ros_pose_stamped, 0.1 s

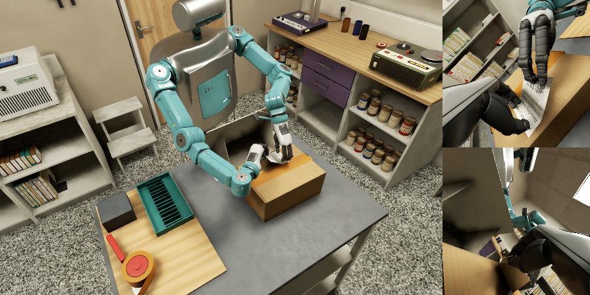R 525 -134 184, -4 75 -67, -35 61 71, 0, tips 15 43 123, 21 52 125, 4 51 124. L 559 -63 154, 0 -1 -100, -90 44 0, 36, tips 15 -21 125, 21 -72 125, 4 -72 126. Base. Camera 976 -769 972, -54 49 -69, 72 69 -7
right_pose: {position: {x: 0.5253, y: -0.1344, z: 0.1844}, orientation: {x: -0.170, y: 0.896, z: 0.405, w: 0.056}}
right_gripper: {position: 0.0000}
right_thumb: {thumb_x: 0.0153, thumb_y: 0.0430, thumb_z: 0.1233}
right_index: {index_x: 0.0210, index_y: 0.0516, index_z: 0.1247}
right_middle: {middle_x: 0.0040, middle_y: 0.0505, middle_z: 0.1237}
left_pose: {position: {x: 0.5586, y: -0.0632, z: 0.1541}, orientation: {x: 0.531, y: -0.847, z: 0.001, w: 0.003}}
left_gripper: {position: 0.0363}
left_thumb: {thumb_x: 0.0149, thumb_y: -0.0211, thumb_z: 0.1247}
left_index: {index_x: 0.0209, index_y: -0.0724, index_z: 0.1254}
left_middle: {middle_x: 0.0043, middle_y: -0.0722, middle_z: 0.1256}
base: {forward: 0.0000, left: 0.0000, turn_left: 0.000}

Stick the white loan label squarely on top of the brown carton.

right_pose: {position: {x: 0.5253, y: -0.1336, z: 0.1845}, orientation: {x: -0.170, y: 0.897, z: 0.405, w: 0.056}}
right_thumb: {thumb_x: 0.0220, thumb_y: 0.0533, thumb_z: 0.1192}
right_index: {index_x: 0.0200, index_y: 0.0433, index_z: 0.1214}
right_middle: {middle_x: 0.0042, middle_y: 0.0487, middle_z: 0.1226}
left_pose: {position: {x: 0.5587, y: -0.0632, z: 0.1400}, orientation: {x: 0.531, y: -0.847, z: 0.003, w: 0.002}}
left_thumb: {thumb_x: 0.0151, thumb_y: -0.0216, thumb_z: 0.1249}
left_index: {index_x: 0.0209, index_y: -0.0725, index_z: 0.1259}
left_middle: {middle_x: 0.0043, middle_y: -0.0717, middle_z: 0.1252}
base: {forward: 0.0000, left: 0.0002, turn_left: 0.000}
